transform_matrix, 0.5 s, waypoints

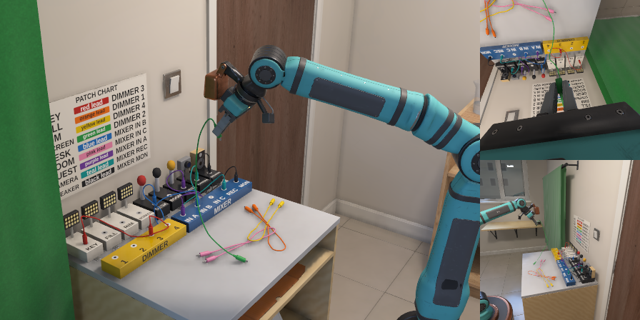R 469 422 413, 49 30 -82, -53 85 0, 11. Camera -710 1126 949, 76 -50 -41, -54 -84 2
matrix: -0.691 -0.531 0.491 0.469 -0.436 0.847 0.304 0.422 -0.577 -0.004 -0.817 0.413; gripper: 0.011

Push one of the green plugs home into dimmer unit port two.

matrix: -0.614 -0.338 0.714 0.565 -0.219 0.941 0.257 0.548 -0.759 0.002 -0.652 0.269; gripper: 0.000
